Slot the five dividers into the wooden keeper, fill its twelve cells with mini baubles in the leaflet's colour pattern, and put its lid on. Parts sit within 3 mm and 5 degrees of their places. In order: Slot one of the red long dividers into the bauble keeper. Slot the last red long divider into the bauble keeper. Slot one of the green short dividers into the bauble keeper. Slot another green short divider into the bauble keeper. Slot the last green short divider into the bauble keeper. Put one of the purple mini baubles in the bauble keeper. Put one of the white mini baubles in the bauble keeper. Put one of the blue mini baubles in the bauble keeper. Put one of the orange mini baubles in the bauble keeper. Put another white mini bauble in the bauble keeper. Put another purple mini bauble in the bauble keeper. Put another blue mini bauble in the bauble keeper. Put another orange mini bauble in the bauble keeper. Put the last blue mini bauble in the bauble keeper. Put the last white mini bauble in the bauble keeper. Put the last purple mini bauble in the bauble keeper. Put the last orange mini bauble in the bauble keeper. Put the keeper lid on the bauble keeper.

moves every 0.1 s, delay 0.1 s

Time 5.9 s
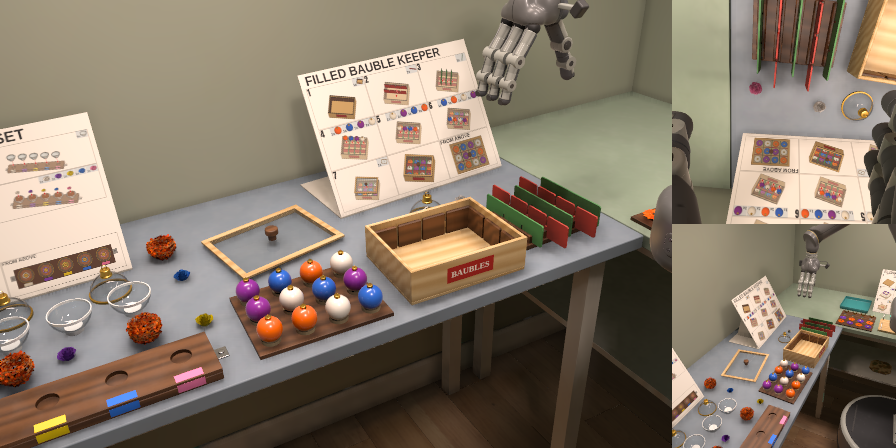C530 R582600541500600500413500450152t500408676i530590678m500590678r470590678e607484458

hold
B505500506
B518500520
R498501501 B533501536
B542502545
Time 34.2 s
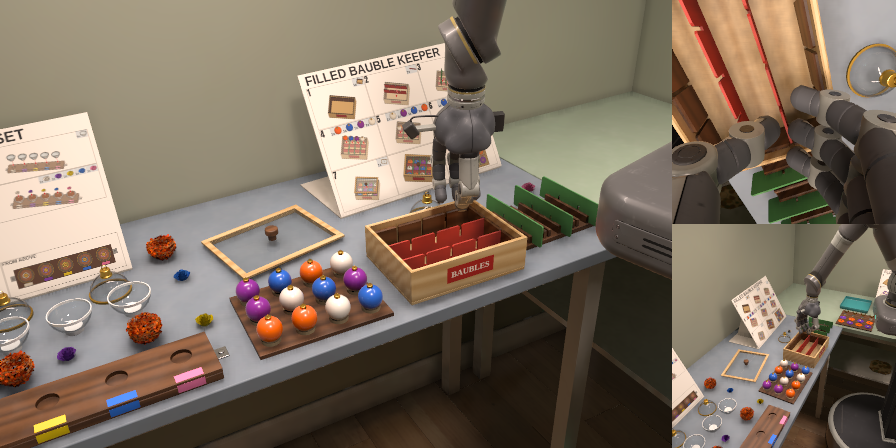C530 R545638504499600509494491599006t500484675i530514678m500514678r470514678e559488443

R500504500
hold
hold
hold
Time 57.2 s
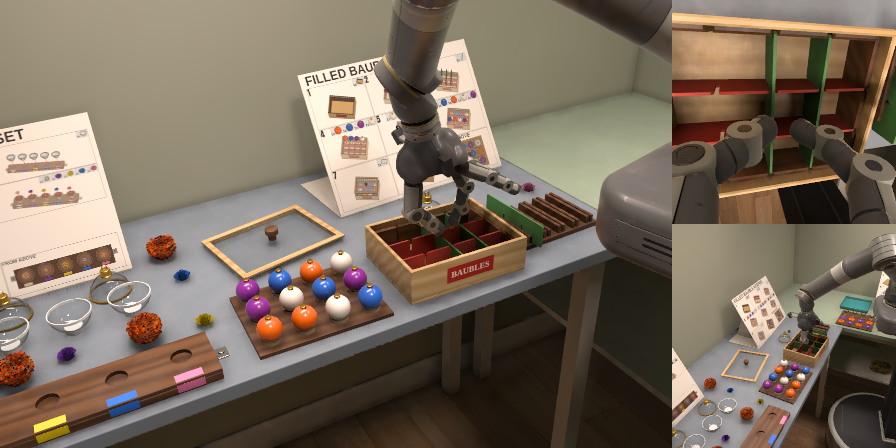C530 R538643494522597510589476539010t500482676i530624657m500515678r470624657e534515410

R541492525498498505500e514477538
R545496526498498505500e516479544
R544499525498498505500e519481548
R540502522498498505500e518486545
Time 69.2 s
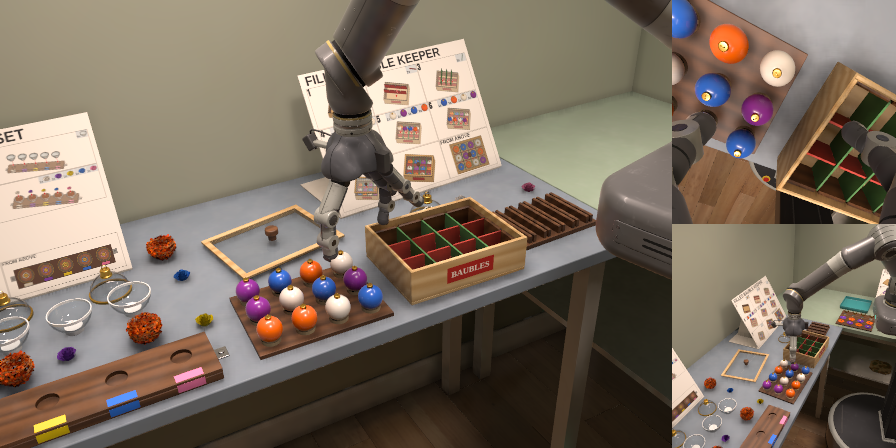C530 R498640481501600500567499575108t500429676i530624657m500560678r470621660e538509415

R470501493500497501500t500509500m500488499
R470500493500496500500t500509500m500488494
R470501493500496500500t500510500m500488489
R470502492499496501500t500510500m500486484
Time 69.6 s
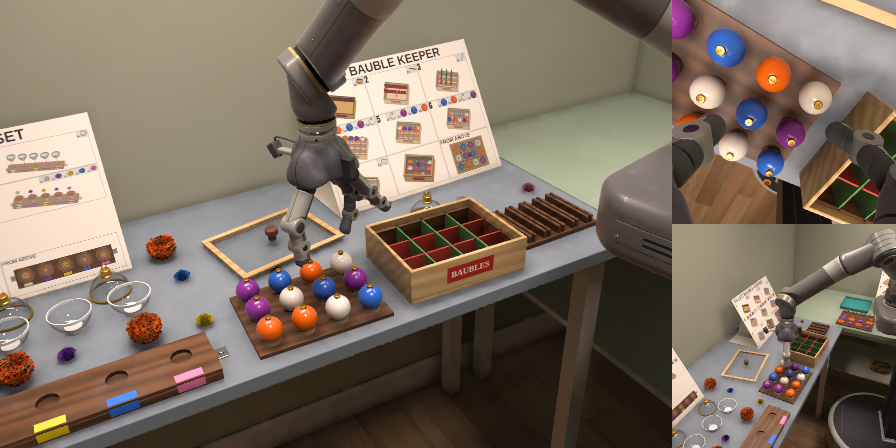C530 R484640477501600500562499578083t500438676i530624657m500545675r470621660e534514413

R470502493500496501500t500510500m500488487e491515499
R470501494500496501500t500510499m500489493e491516498
R470502492500496500500t500512492m500491498
R470503493500497500500t500512488m500487500
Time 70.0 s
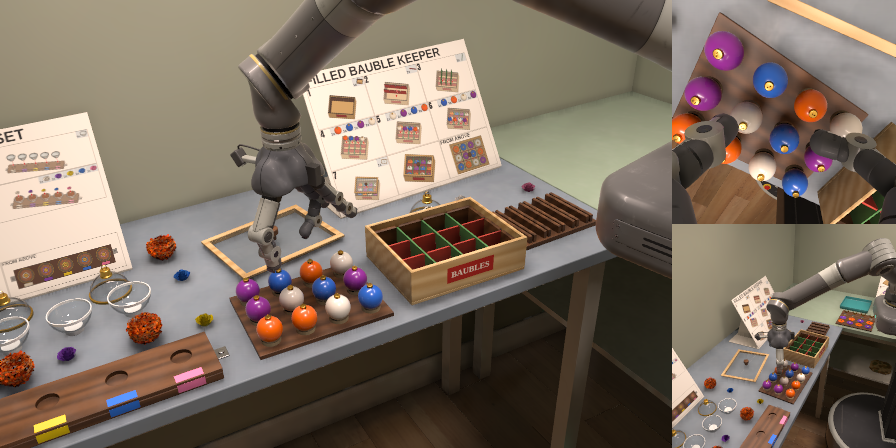C530 R469641473501600500557499582053t500452674i530624657m500528660r470621660e529523413

R471504493500497501500t500513484m500488500
R472505494500496501500t500512488m500495500
R474505494500496501500t500509493m500496500
R478506494500497501500t500507498
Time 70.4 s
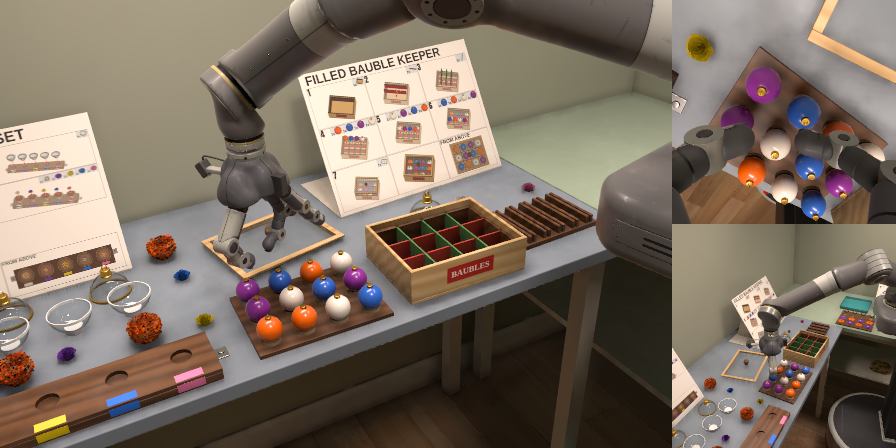C530 R458643471501600500553499585030t500466659i530624657m500519660r470621660e526529414

R484508496t500505500
R490509498t500505501
R495508499500499501500t500507500
R499506499t500506500
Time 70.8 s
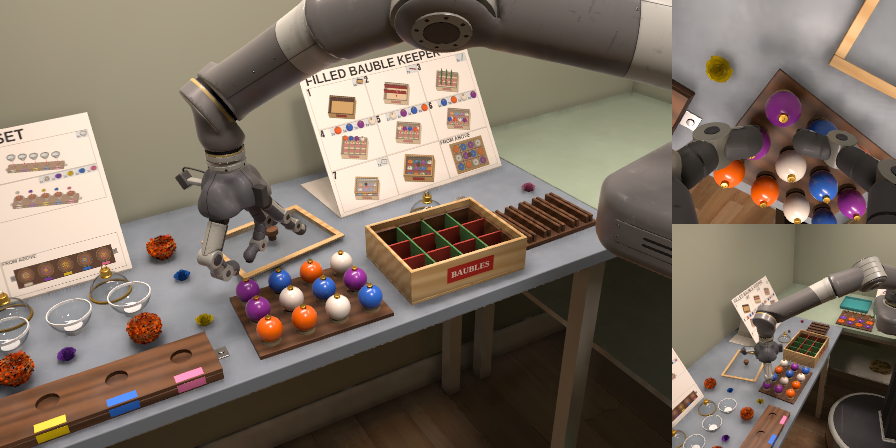C530 R452647469500600500551500586021t500472658i530624657m500517661r470621660e524535416

R500503500t500506500
Rt500505500
Rt500500499m500499499
Rt500502499i500498502m500496498r500502498
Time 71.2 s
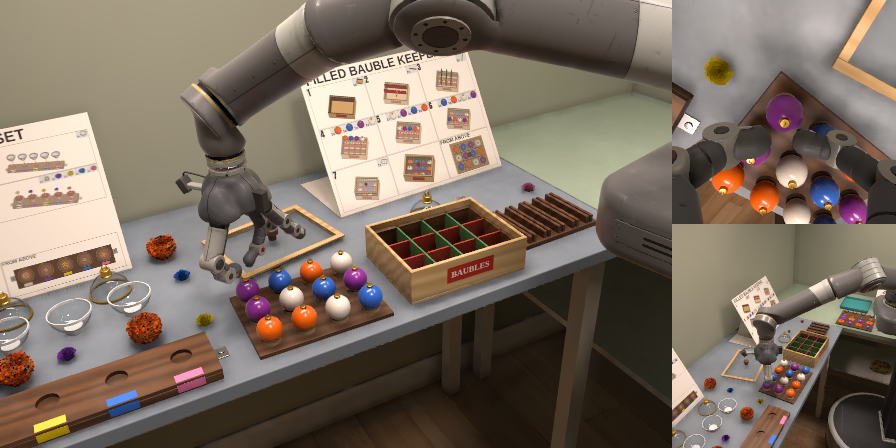C530 R451648469500600500551500586015t500478658i530624657m500517660r470621660e524536416

Rt500503500i500500499m500500499r500503497
R500501500t500502499i500499500m500498499
R501504501500500499500t500502500i500501499m500502501r500505496
R501508501i500505496
R501511501i500505496
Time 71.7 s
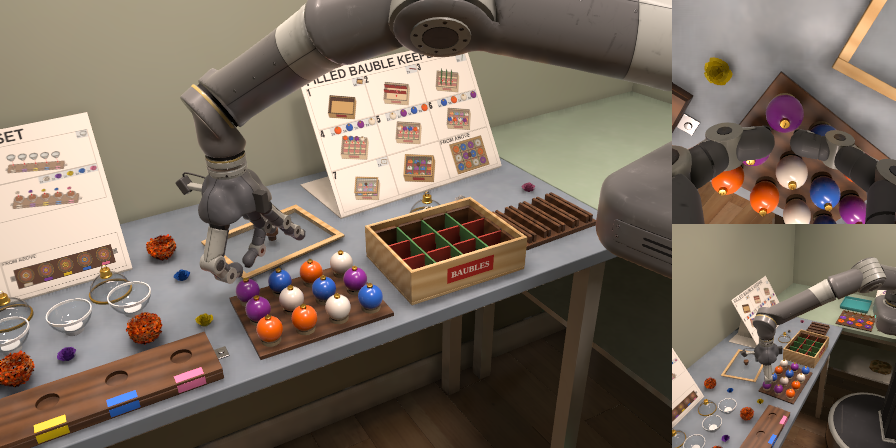C530 R452649469500600500551500586012t500480657i530620661m500515659r470621660e523536417

R501511501r500501499
R500508501
R500504500
hold
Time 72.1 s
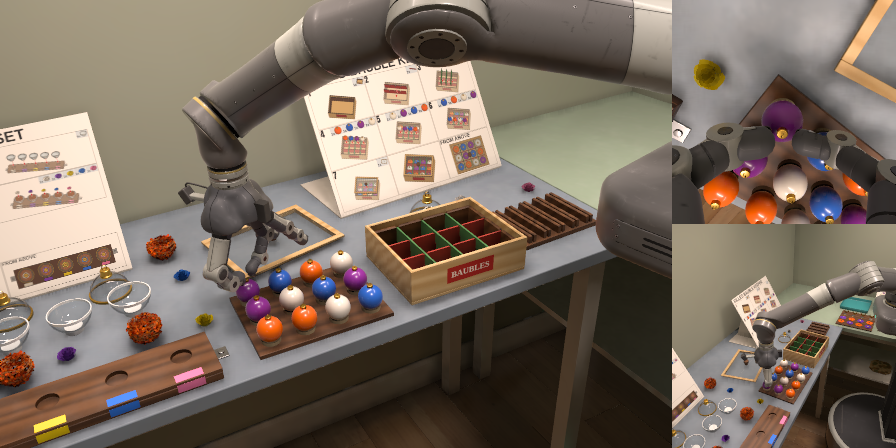C530 R452653469501600500550499586012t500481658i530624658m500517660r470625657e523539417

hold
hold
hold
Rt500505500m500495500
hold
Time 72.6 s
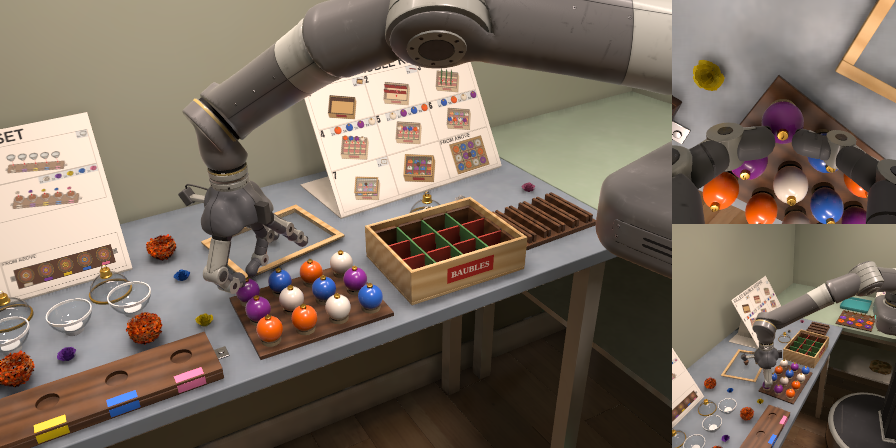C530 R452653469501600500551499586012t500481658i530623658m500516660r470625657e523539417

R500500501t500505500m500495500
Rt500504500m500495500
Rt500504500m500495500
Rt500499500m500499500
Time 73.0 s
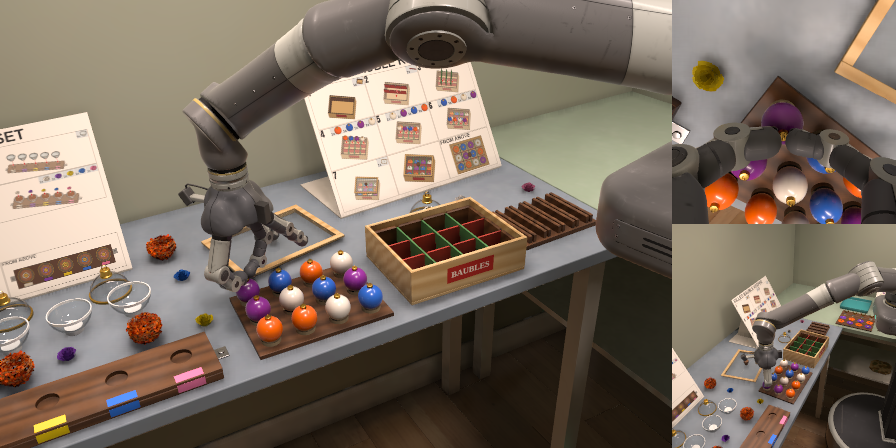C530 R452653469501600500551499586002t500486658i530623658m500511661r470625657e523539418

Rt500501498i500499500m500496497r500497502
Ri500496503r500494505
Rt500503498i500494505m500495497r500493506
R500499500i500497503r500492506
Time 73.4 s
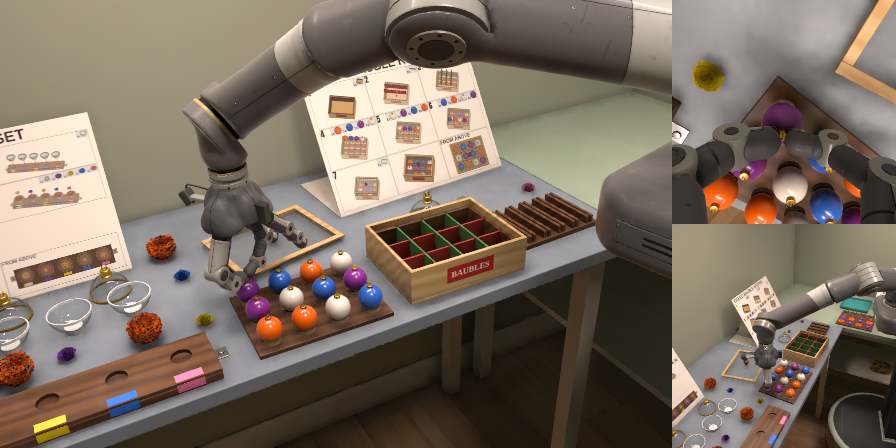C530 R452654469501600500551499586002t500485658i530616664m500510660r470620661e523539418

R500498500i500499501m500496498r500492506
R500497500r500492506
R501496500i500499501r500492505
R501494500
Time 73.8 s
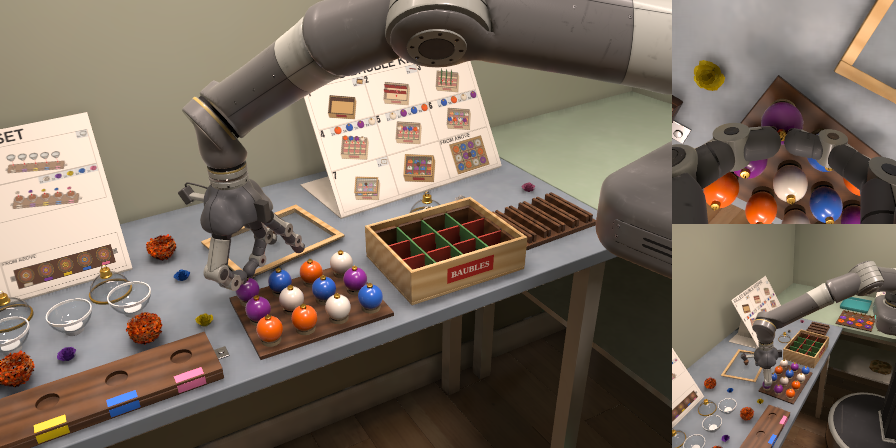C530 R452653469501600500551499586002t500485658i530615665m500511660r470612667e523539417

R500495500
Rr500498501
hold
hold
hold
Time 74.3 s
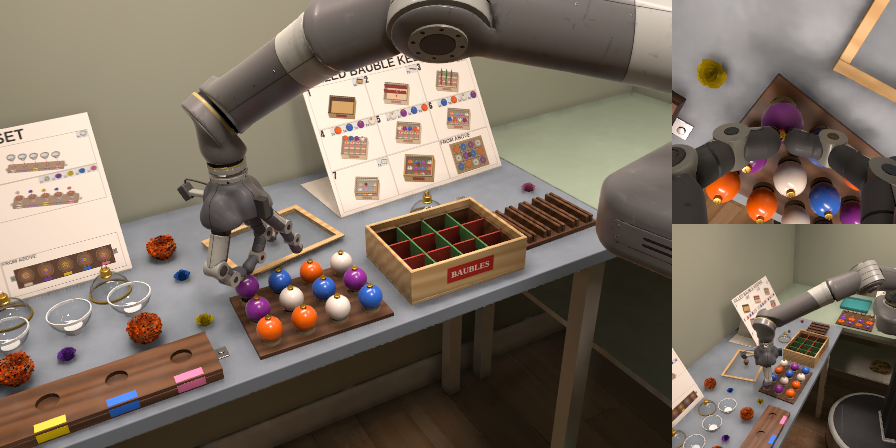C530 R452651469501600500551499586002t500485658i530614666m500511660r470606670e523538417

R500494500
R501488501
R504480502
R508475503500501500500
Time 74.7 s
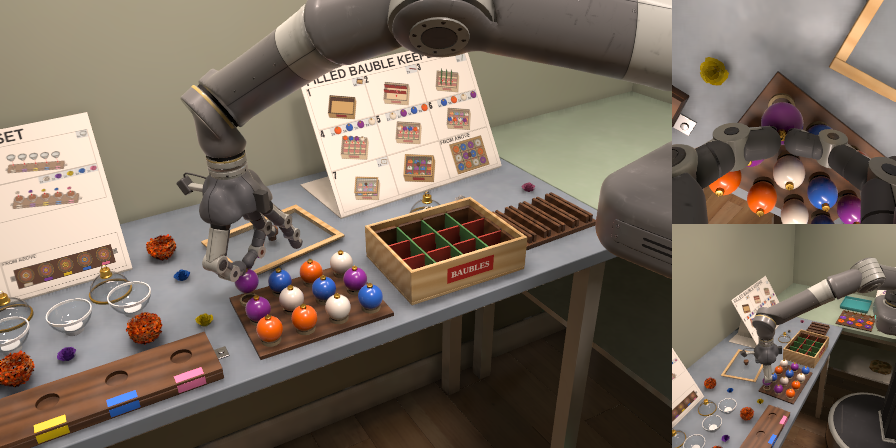C530 R452646470500600500551499586002t500485658i530614666m500511660r470606670e524534417

R521474509500503500500
R535478515499505500500e512472495
R544483519499505500500
R547488520500506499500
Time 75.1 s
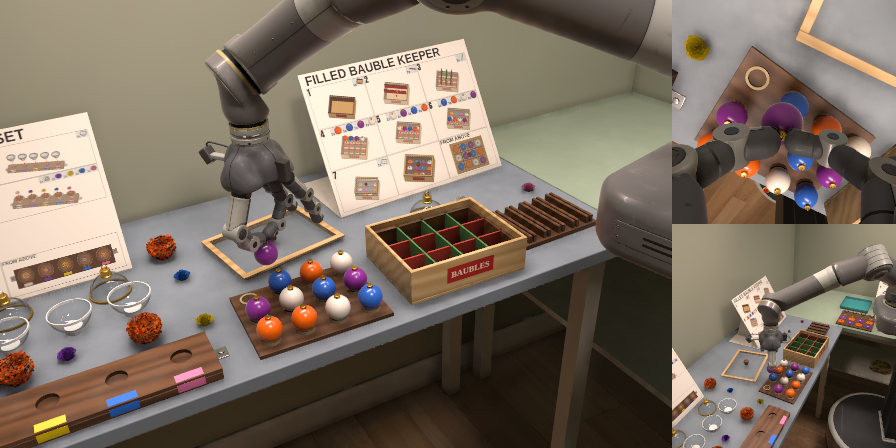C530 R463637475500600500555500583002t500485658i530614666m500511660r470606670e528525415

R549492521500506499500
R549494521500506499500
R549496521500506499500
R550498521500506499500
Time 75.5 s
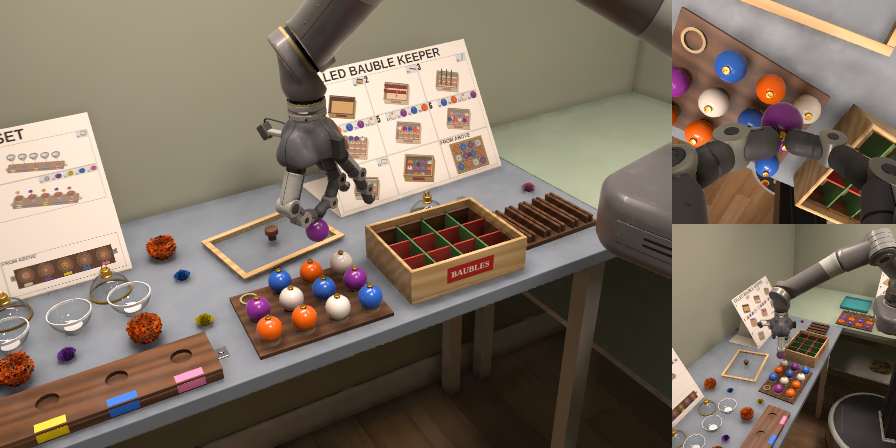C530 R485634484500600500563500578002t500485658i530614666m500511660r470606670e534513417

R550500521500506499500e510486510
R549501521500506500500e508488511
R549502522500506500500
R549504522500506499500
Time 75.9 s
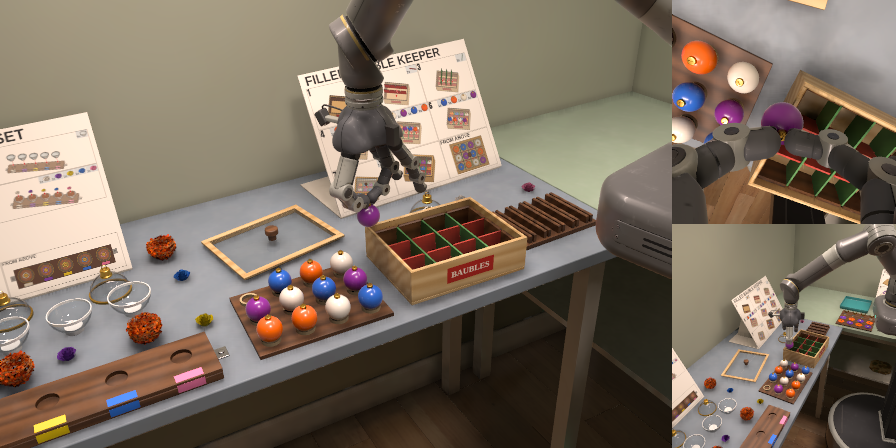C530 R507634494499600500569501572002t500485658i530614666m500511660r470606670e539506421

R548506521500506499500
R546507519500506500500
R540509517500505500500
R534511514500504499500
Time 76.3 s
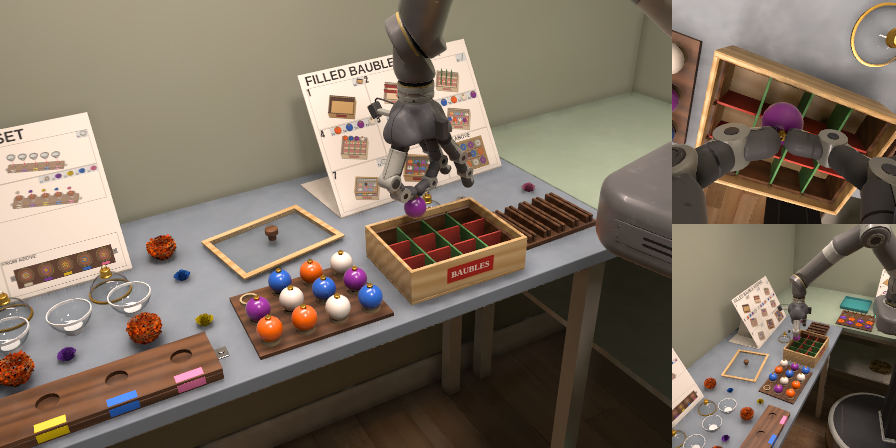C530 R527637503499600499576501565002t500485658i530614666m500511660r470606670e542502430

R525513510500503499500
R516513507500502500500
R508511504
R503508501e495508501
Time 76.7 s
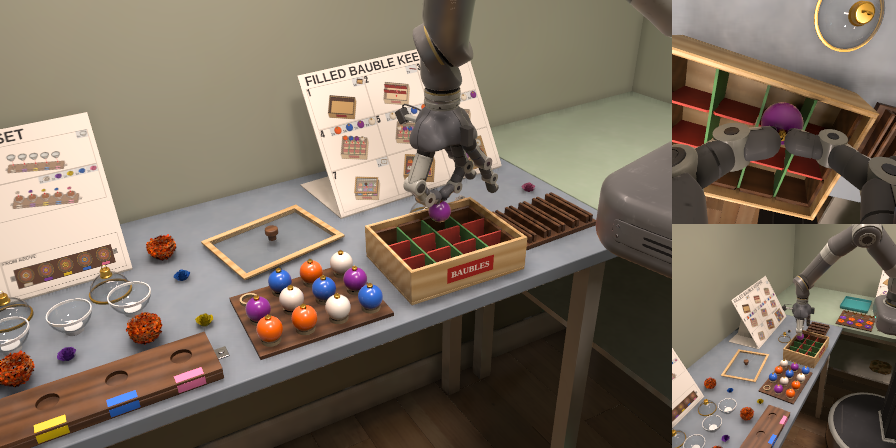C530 R537643507499600499578501562002t500485658i530614666m500511660r470606670e543503438

R500504500e495506497
Re498502499
hold
hold
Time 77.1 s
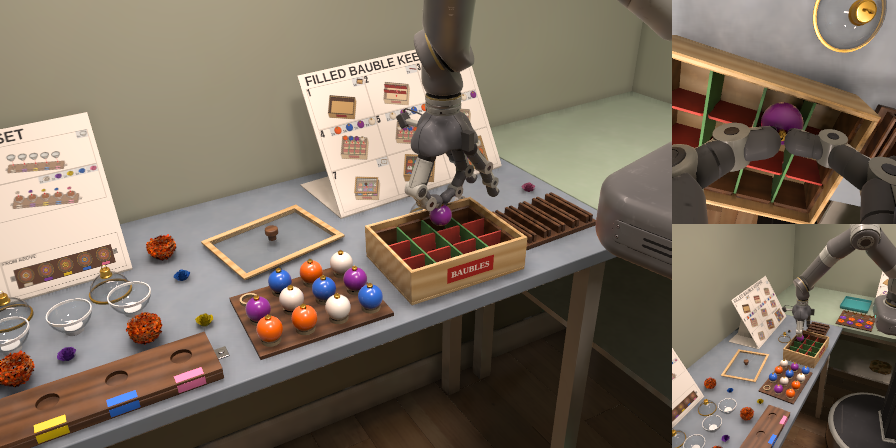C530 R537644508499600499578501562002t500485658i530614666m500511660r470606670e541505439

R500503500
R500506500500501499500
R501510500
R500514499501500500500
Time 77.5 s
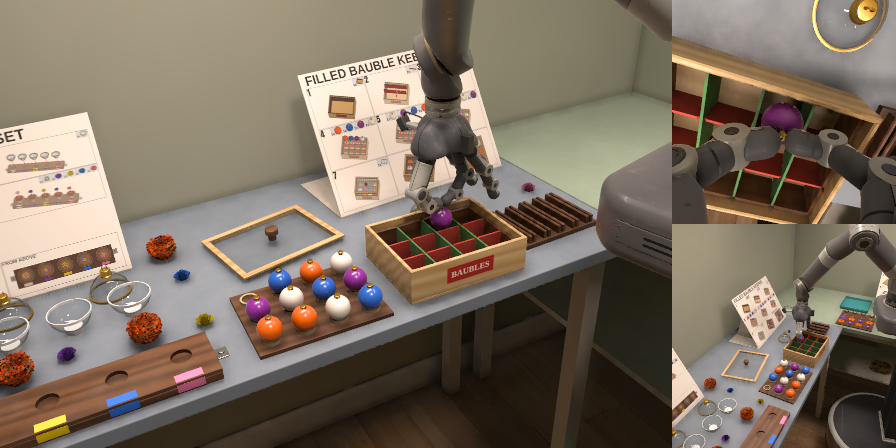C530 R537647508500600499579500562002t500485658i530614666m500511660r470606670e540507439

R500514500
R500512500
R500508500
R500504500
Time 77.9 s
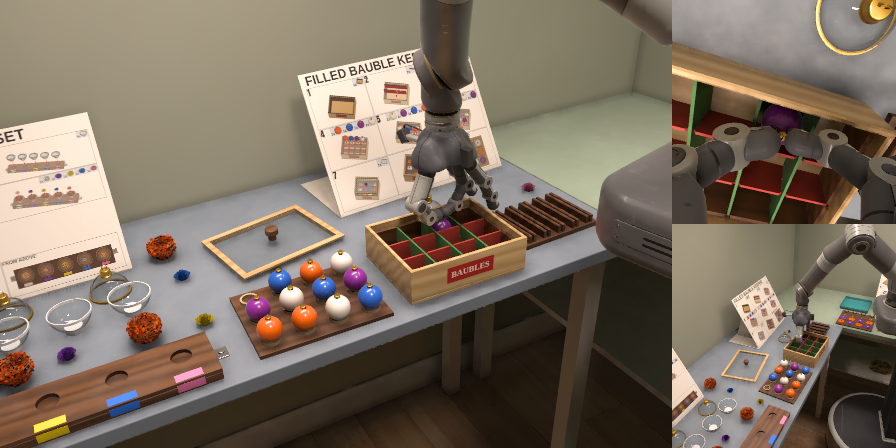C530 R537652507500600500579500562002t500485658i530614666m500511660r470606670e538509441

R500501500
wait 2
R500500500t500502499m500498499
Rt500499500m500499500
Rt500498500m500502500
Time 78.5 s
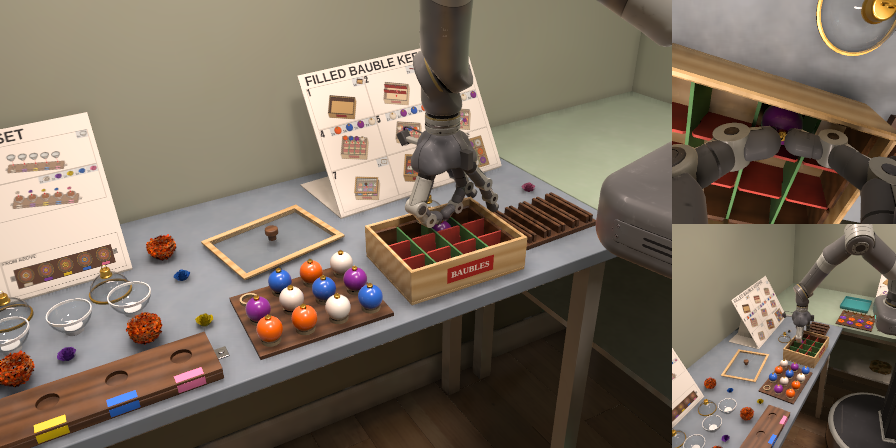C530 R537653507500600500579500562002t500485658i530614666m500511660r470606670e538510441

Rt500497500m500503500
Rt500496500i500502498m500506500r500504497
Rt500497500i500506495r500511493
Ri500508493r500514490
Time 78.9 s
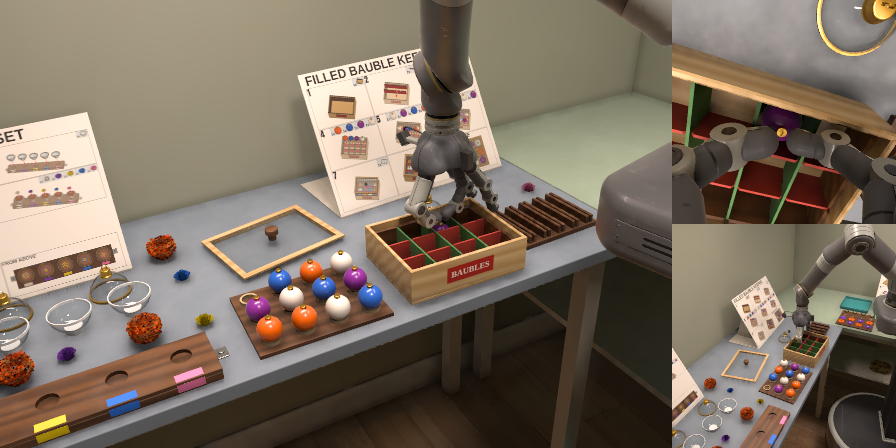C530 R537653507500600500579500562007t500483658i530614666m500513660r470606670e538510441

Ri500508493r500513491
Rr500509493
Ri500504497
Rr500502498
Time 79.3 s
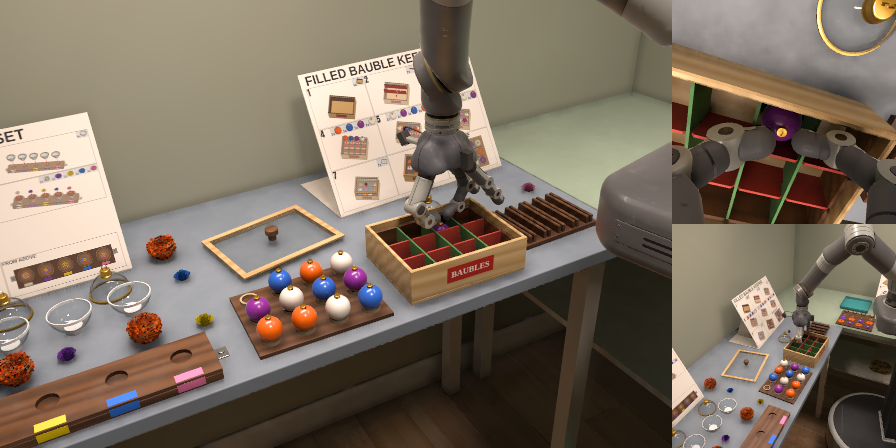C530 R537653507500600500579500562012t500481658i530622659m500516660r470622659e538510441

hold
Rr500501499
R500497500
R500493500
R498489499500499500500
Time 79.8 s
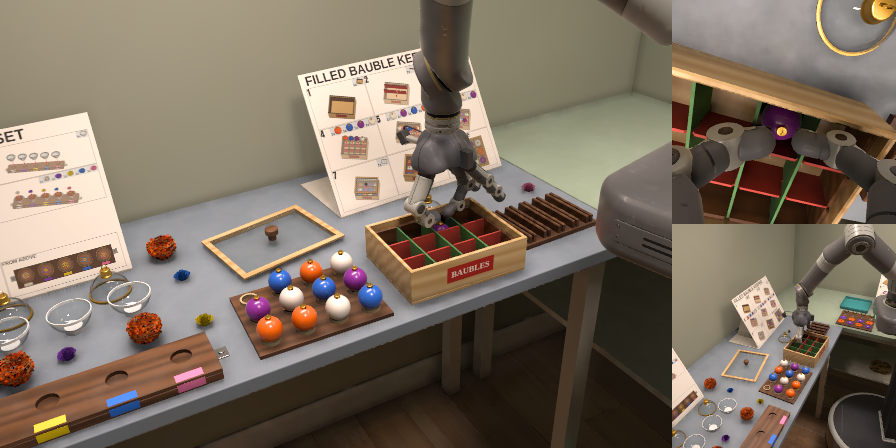C530 R537652508500600500579500562012t500481658i530625657m500516660r470624657e538510441

R494487497500497500500
R486487493500494500500
R477489490500490500500
R467491486500486500500
